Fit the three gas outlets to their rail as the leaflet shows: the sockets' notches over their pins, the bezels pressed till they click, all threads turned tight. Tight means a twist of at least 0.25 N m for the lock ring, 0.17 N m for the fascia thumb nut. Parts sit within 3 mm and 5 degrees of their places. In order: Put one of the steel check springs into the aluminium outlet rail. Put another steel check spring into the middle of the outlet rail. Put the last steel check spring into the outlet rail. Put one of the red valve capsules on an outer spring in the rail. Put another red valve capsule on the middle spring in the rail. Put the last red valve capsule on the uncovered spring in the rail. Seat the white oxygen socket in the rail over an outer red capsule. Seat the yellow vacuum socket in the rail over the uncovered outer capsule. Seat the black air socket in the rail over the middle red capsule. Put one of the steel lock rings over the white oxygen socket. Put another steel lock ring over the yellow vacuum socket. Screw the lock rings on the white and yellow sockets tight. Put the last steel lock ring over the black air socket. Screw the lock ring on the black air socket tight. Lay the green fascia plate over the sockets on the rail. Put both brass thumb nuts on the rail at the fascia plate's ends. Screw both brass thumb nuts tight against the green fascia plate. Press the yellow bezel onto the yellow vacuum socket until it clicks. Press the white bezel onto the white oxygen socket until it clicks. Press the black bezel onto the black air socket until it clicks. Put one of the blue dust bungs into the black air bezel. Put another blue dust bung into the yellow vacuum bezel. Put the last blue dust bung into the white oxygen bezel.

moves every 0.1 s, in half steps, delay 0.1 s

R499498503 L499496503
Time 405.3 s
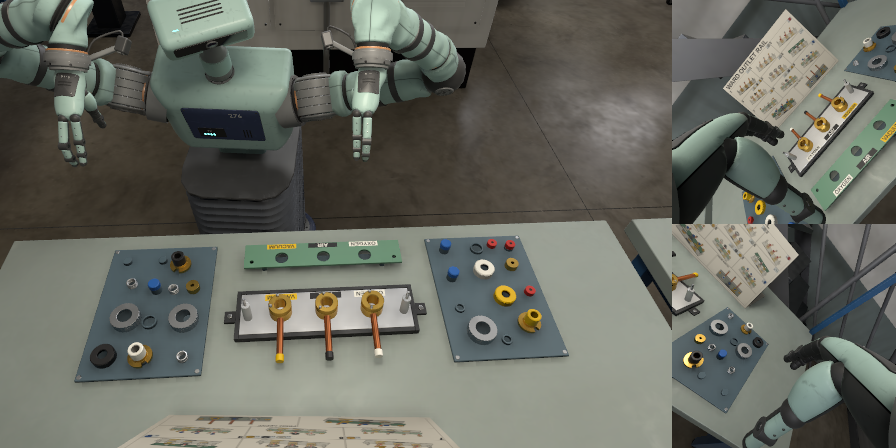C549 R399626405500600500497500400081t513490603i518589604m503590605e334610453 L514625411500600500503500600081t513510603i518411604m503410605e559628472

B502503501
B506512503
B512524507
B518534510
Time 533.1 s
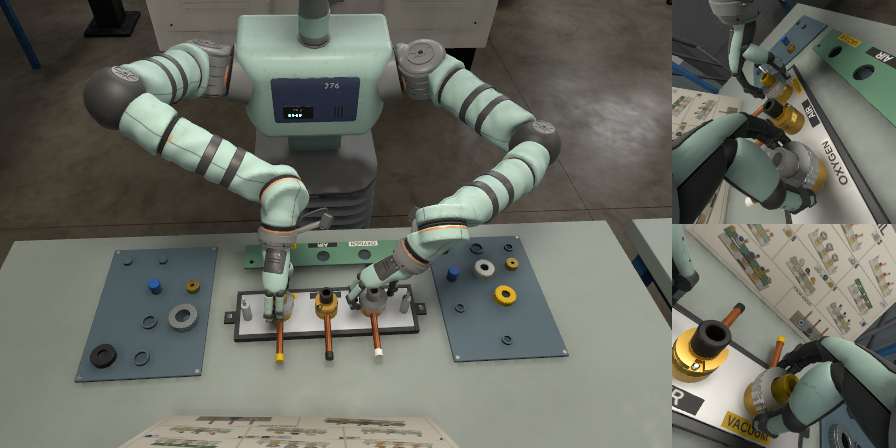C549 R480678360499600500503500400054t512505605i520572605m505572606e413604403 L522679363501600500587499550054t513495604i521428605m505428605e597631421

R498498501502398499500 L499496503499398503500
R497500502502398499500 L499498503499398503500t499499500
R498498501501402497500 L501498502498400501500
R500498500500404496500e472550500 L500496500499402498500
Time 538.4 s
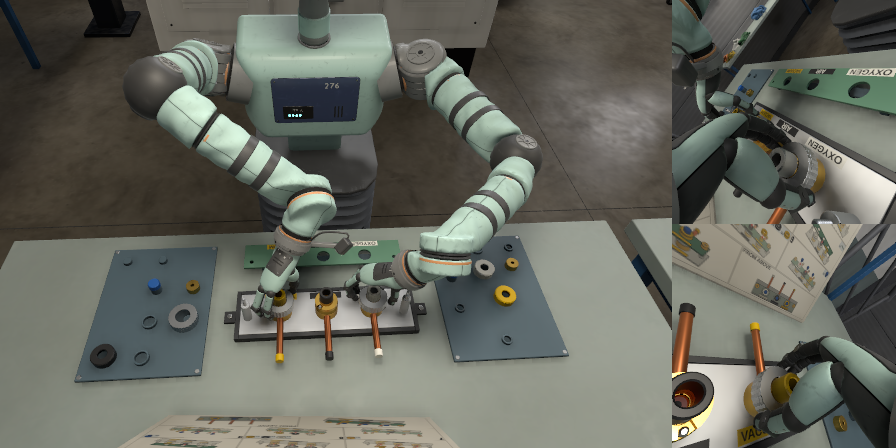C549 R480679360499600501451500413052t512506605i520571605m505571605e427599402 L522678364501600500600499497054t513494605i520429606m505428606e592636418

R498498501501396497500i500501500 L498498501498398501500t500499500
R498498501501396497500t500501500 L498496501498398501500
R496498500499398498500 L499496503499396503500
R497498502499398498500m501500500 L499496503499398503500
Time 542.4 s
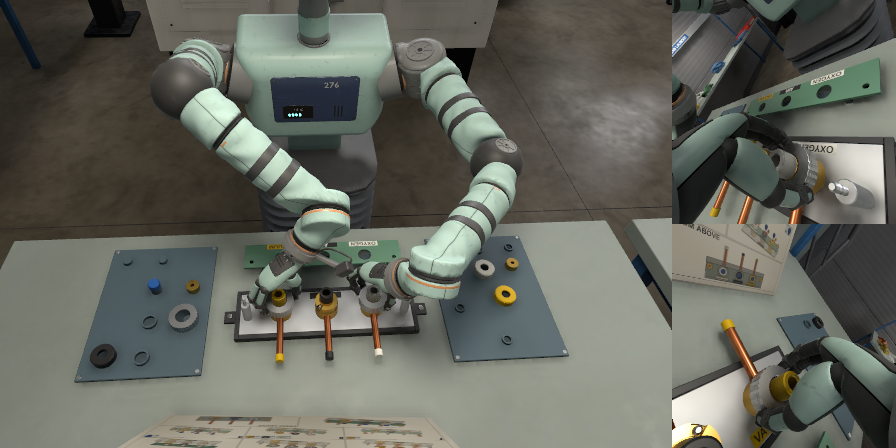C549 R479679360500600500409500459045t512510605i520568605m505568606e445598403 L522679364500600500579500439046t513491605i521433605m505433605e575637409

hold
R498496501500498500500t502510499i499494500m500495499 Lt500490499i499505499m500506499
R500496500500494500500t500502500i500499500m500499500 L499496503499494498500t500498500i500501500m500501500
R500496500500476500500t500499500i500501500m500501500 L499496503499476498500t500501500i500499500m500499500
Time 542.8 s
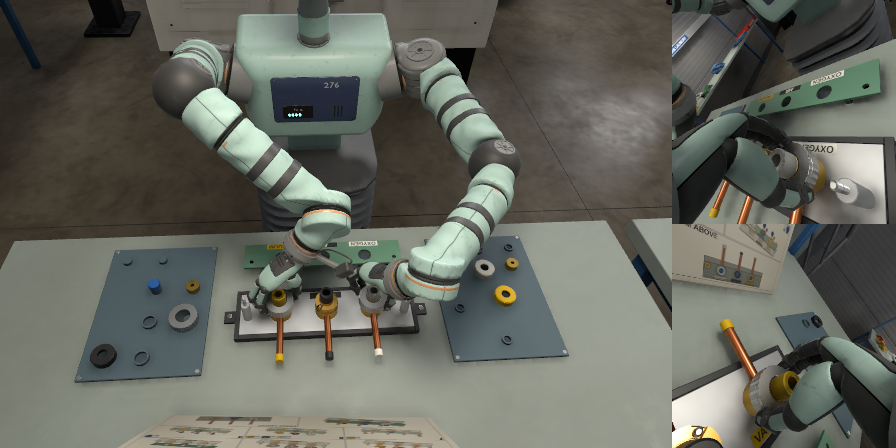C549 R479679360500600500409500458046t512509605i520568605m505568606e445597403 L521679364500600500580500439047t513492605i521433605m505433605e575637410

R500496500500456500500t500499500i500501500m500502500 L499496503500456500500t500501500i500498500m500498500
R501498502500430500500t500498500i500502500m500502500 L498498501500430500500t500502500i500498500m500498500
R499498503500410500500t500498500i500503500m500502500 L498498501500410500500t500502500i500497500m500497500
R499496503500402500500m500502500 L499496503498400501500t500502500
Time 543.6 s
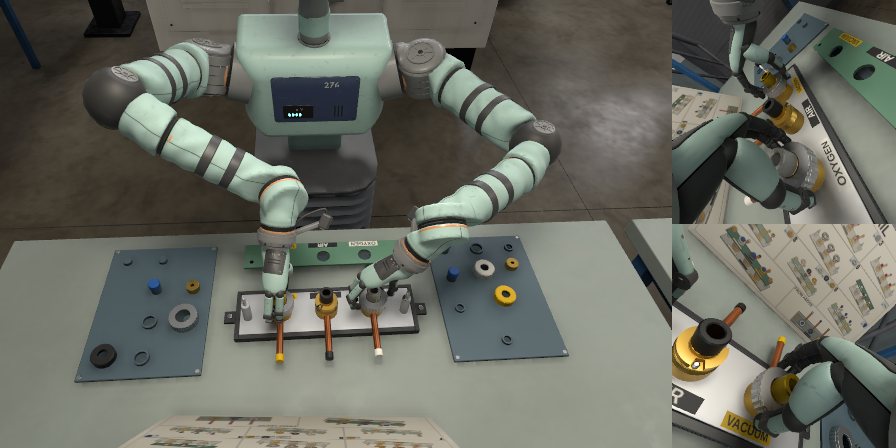C549 R480679360499600501504501400053t512506605i520572605m504572606e410605403 L522679363501600501586499551054t512495605i521428605m505428606e597630422

R498498501499400498500 L499496503498400501500
R499498503499404498500t500501500 L501496502498404501500
R498498501501406497500e464540506 L500496500500406500500
R500496500501406497500e473566498 L502498499499404498500e443468464
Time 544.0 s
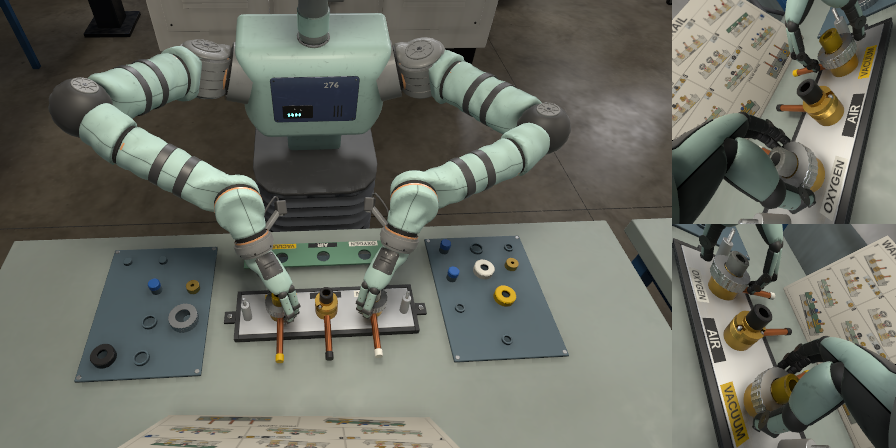C549 R480679361498600500564501423054t512506605i520572605m505572606e401609406 L522679364500600500538500592054t513494605i520428605m505428606e596625421

R500498500501402497500 L500498500499402498500
R498496501502400499500t500501500 L501494502499400498500
R500498504502398499500 L502496503501398497500
R503498505502398499500 L502496503501398497500
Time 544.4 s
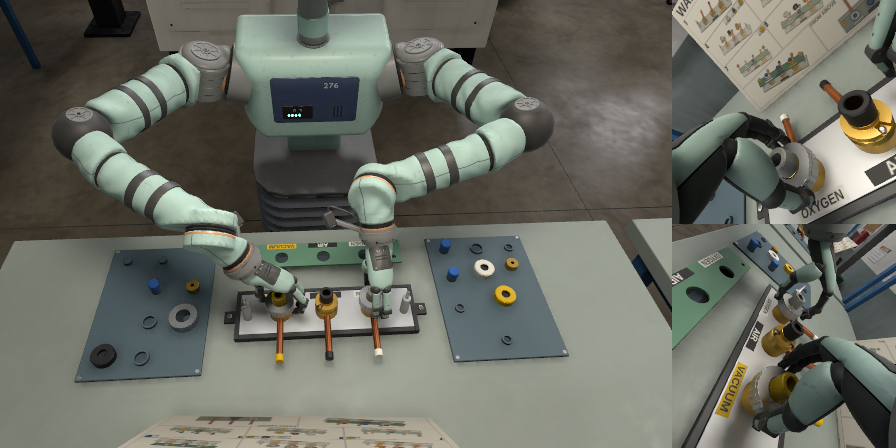C549 R480679360498600499599502486054t512506605i520572605m505572606e399623404 L522679363499600500466499594054t513494605i520428605m505428606e582617413

R503496505503400498500t500501500i500499500m500498500 L502496503501400497500t500498500i500502500m500502500
R503496505502416499500t500504500i500495500m500495500e576544475 L500496504502418496500t500495500i500505500m500505500e399446491
R503496505502438499500e565542484 L500496504502438496500e398430506
R500498504500464500500t500499500i500495500m500495500 L502492503498464497500t500499500i500505500m500505500e428452508
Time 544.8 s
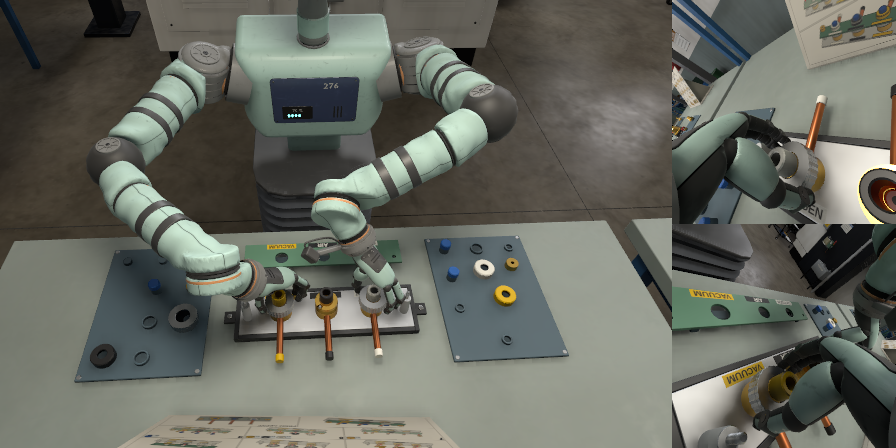C549 R480679360500600499581500559050t513507605i520570605m505570606e414635398 L522679363499600501410499544050t512492605i520430605m505431606e556603410

R501498506500490500500t500501500i500499500m500499500e520516495 L501490502497490499500t501498500i500501500m500501500e473482505
R503498505501518502500t500507500i500497500m500496499e492516502 L501494502500518500500t502491500i499503500m500504499
R501498502501540502500t501515498i500495499m500494498 L501496502500542500500t502484498i499506499m500507498
R501498502500566500500t502518498i500492499m500492498 L501496502500568500500t501482498i499508499m500508498
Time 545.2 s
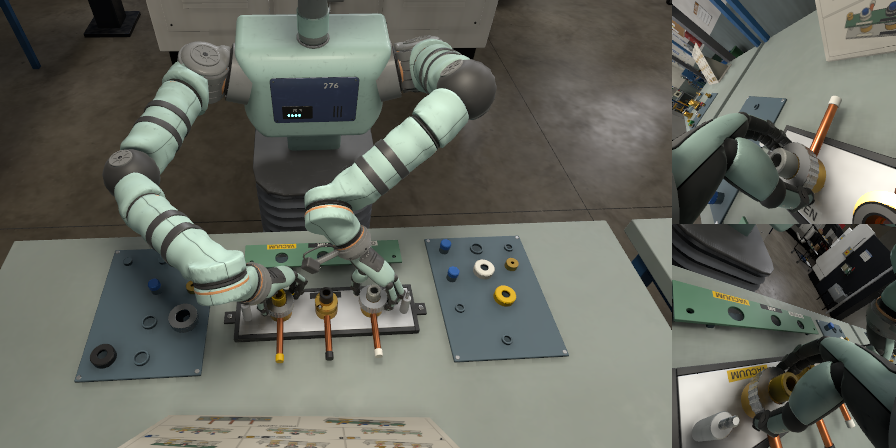C549 R480679361500600500581500558048t512507605i520568605m505567605e412638398 L522679363500600500410500544048t513492605i520432605m505432606e557600411

R501498502500592500500 L501496502500592500500t500482497i500508499m500508498
R501496502500604500500t502517498i499491499m500491498 L501496502500602500500t500482497i500509499m500509498
R501496502500604500500 L501496502500604500500
R501496502499604498500 L501496502498606501500
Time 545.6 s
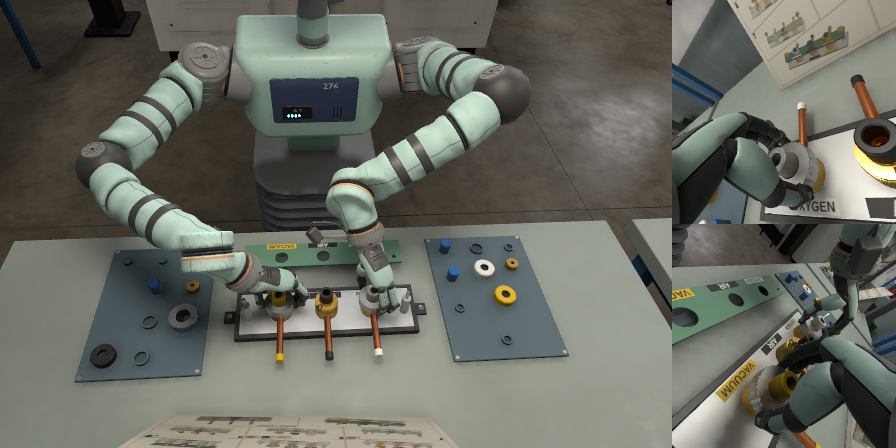C549 R480679360499600500600501503046t512509604i520567605m505567605e401636403 L522679363500600501449500586046t513490604i520432605m505432605e572603413

R500496504499606498500t503518498 L501496502499606503500
R500496504499604498500 L499496503501606502500
R499496503499602498500 L499498503501604502500
R501496502499588498500 L499496503499588503500
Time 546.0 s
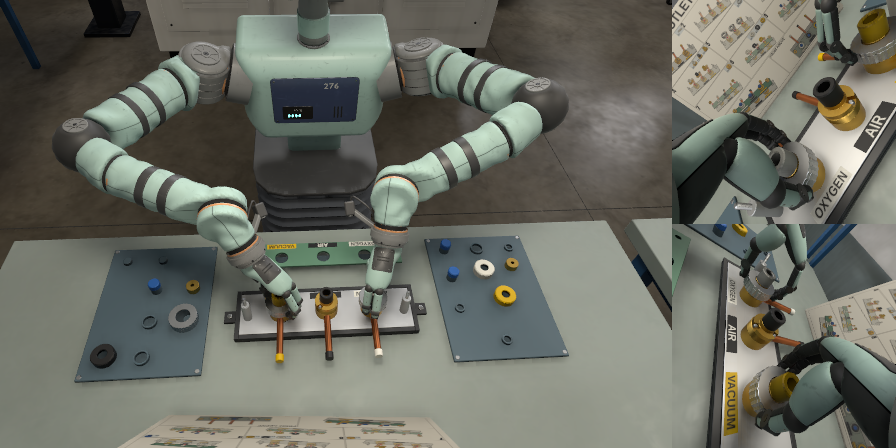C549 R479679360499600501566501425046t511508604i520567605m506567605e396625405 L522679363501600501536499593046t513490604i521432605m505432605e593614421

R502496503498566501500 L499496503498564504500e517516509
R502496503498538501500 L498496501499536503500
L498496501500514500500
hold
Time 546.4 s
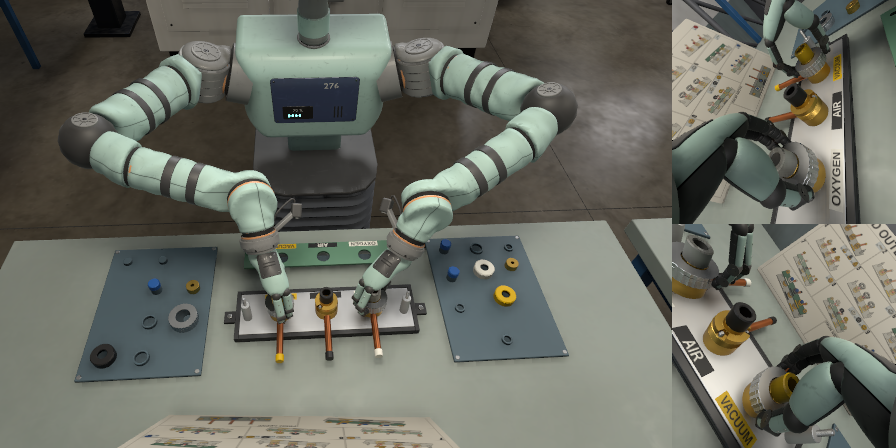C549 R479679360500600500530500405046t511508604i520567605m505567605e401623403 L521679363500600500570500571046t514491604i520433605m505433605e595616422

R501496502t506518498 Lt499482498i499508499
Lt499480497
L499496503501514502500t499475496i499510499m500511498
L499496503500532500500m500511497
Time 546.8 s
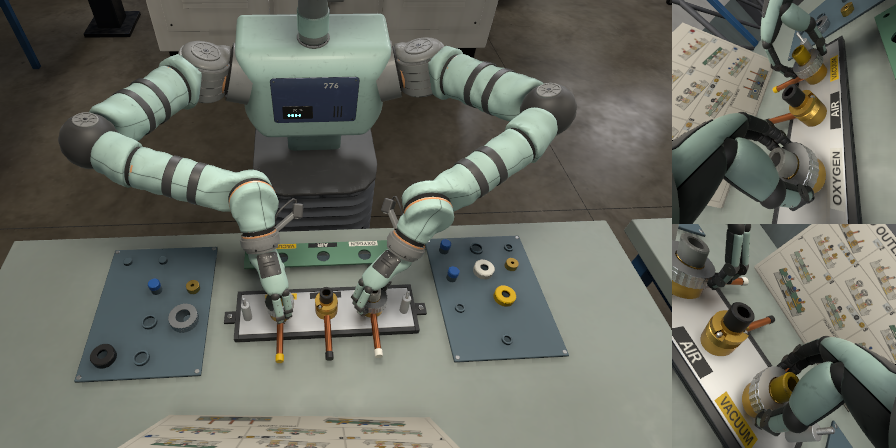C549 R479679360500600500530500405046t512508604i520567605m505567605e401623403 L521679363500600500571500570046t513491604i520433605m505433605e596617422

L499496503500542500500i499511498
L499496503500544500500t500475495
L499496503500542500500
L499496503500542500500
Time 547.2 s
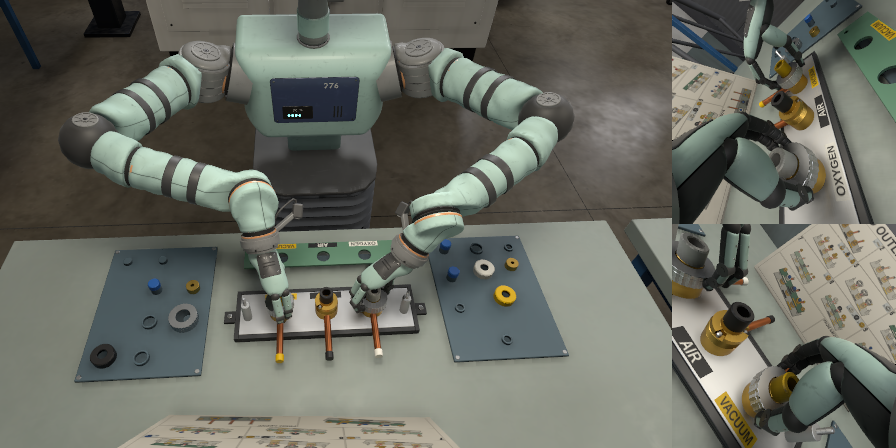C549 R479679360500600500530500405046t512508604i520567605m505566605e401623403 L521679363500600500589500545045t513491604i520433605m505433605e596623421

L500496504500544500500
L500496504500544500500
L499496505500544500500
L499496505500544500500
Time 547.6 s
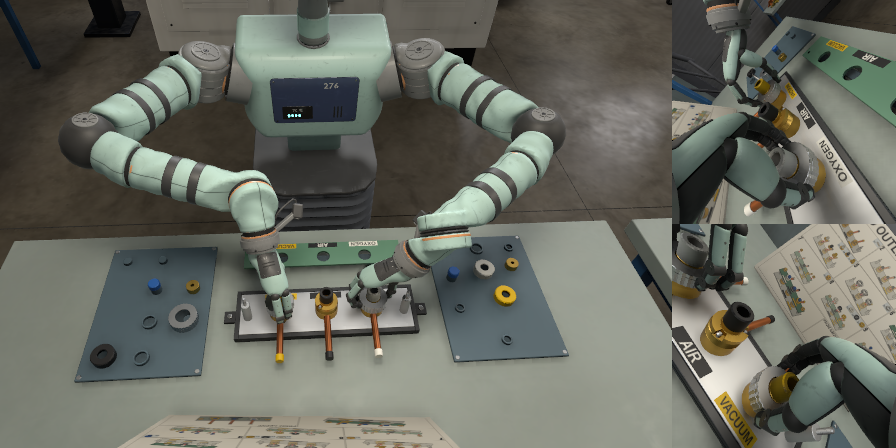C549 R479679360500600500530500405046t512508604i520567605m505566605e401623403 L521679363500600500599500515045t515490604i520433605m504433605e593628418

L500496504500544500500t495475495i499511499
L499496505500544500500
L499496505500530500500
L499496503500512500500t491475495m502510498
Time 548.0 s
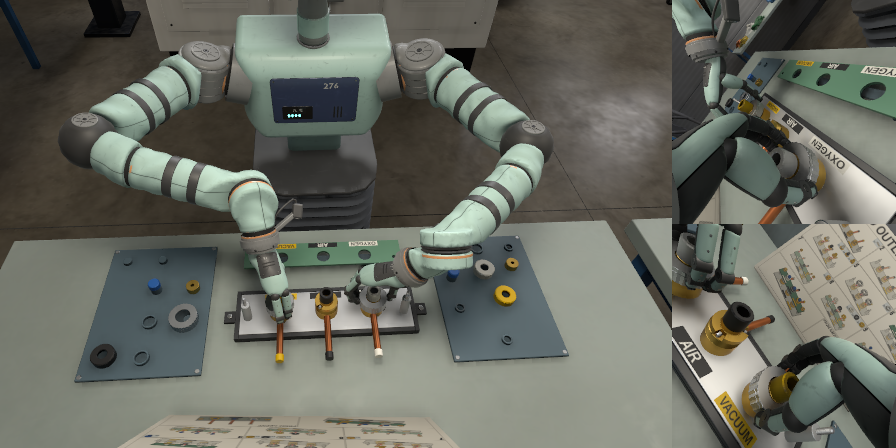C549 R479679360500600500530500405046t512508604i520567605m505566605e401623403 L521679364500600500599500484045t518490604i519434605m504434605e588631415

hold
Lt488475495i500510499
R502496503500502500500t505520497i499491499
R502496503500516500500t505525496i499489499m499489498
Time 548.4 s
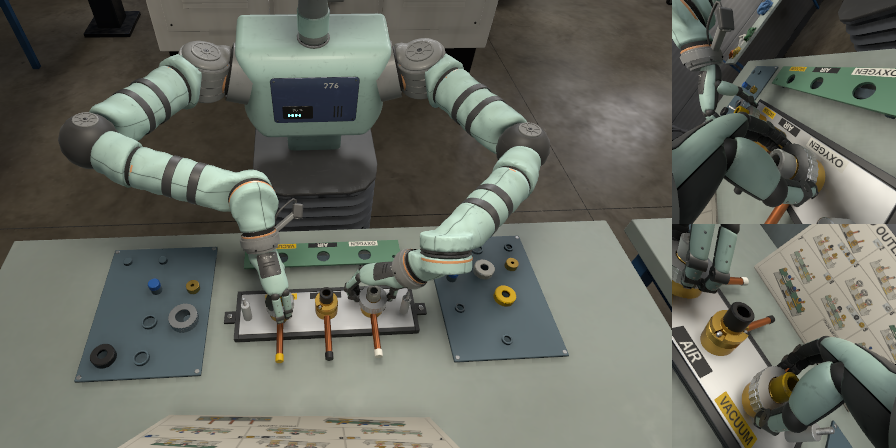C549 R479679360500600500530500405046t513508604i520567605m505566605e401623403 L521679364499600500598501483045t518491605i519434605m505434605e588631415

R502496503500532500500i499488498 Lt487475494
R504496502500540500500
R503496501501544502500m500488497 Lt486475494
R501496502501544502500
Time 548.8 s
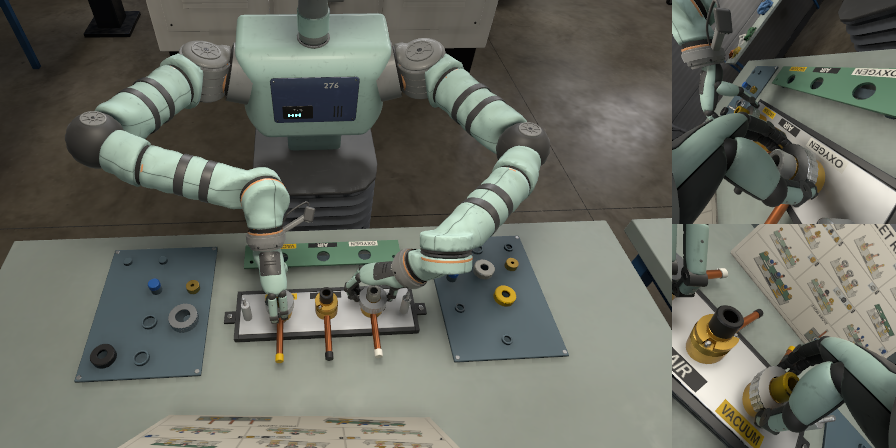C549 R479679360500600500503500400045t512509605i520566605m504566605e407620401 L521679364499600500598501483045t517491605i520434605m505434605e588631415

R502496503500544500500
R502496503500544500500
R501496502501544502500
R501496502499544503500
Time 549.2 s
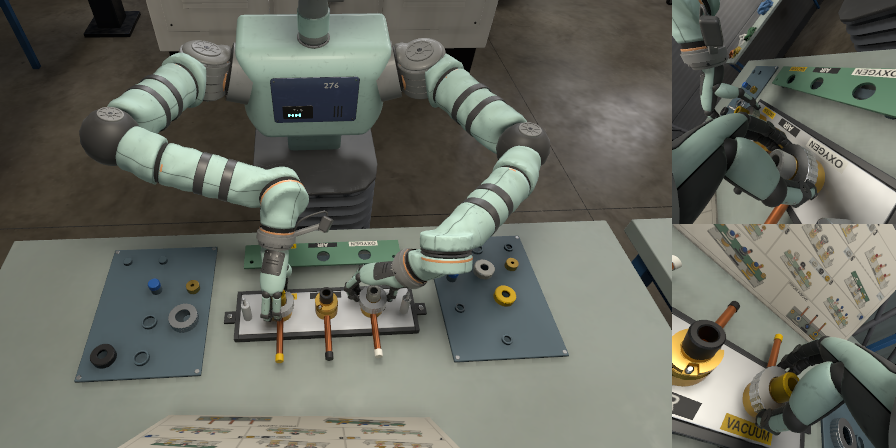C549 R479679360501600500474501403045t511509604i520567605m505567605e412618399 L521679364499600500599501483045t517491605i520434605m505433605e588631415

R501496502498544501500
R501496502500544500500
R501496502501542502500t510524496i498488498
R499496503501530502500
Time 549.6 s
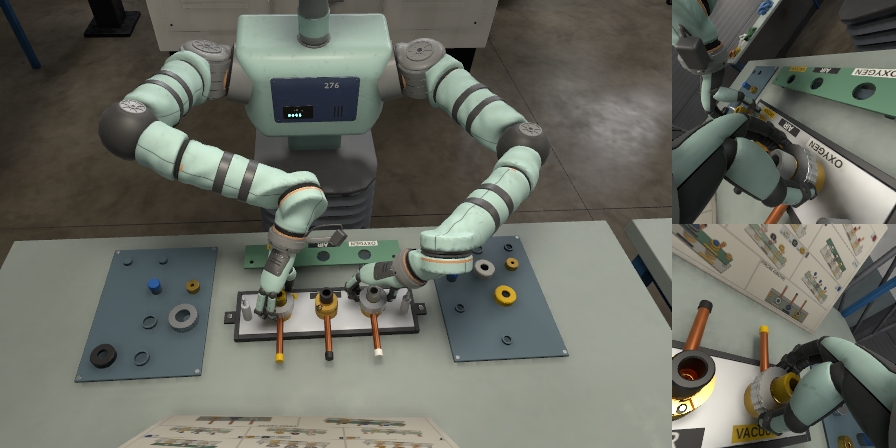C549 R479679360500600500445500416045t509509604i521566605m505567605e421613398 L521679364499600500599501483045t517491605i520434605m505433605e588631415

Li501509498m502511497
Rt512524495i497488498
R497496502500500500500 L498496504500500500500
hold
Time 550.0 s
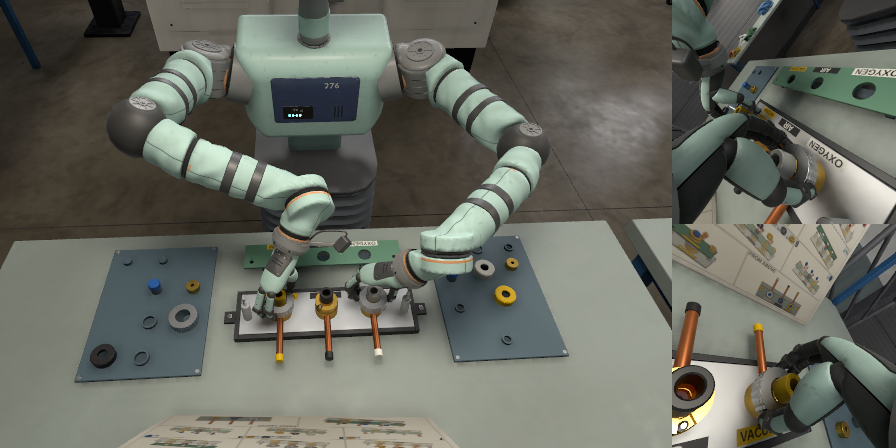C549 R480679360500600500439500421045t509510604i521566605m505568606e425612398 L521679364499600500599501483045t516491605i521434605m506433605e588631415

hold
Rt512524495 L497496499
hold
Rt511522496i497489498
Rt505510500i499495500m500494499
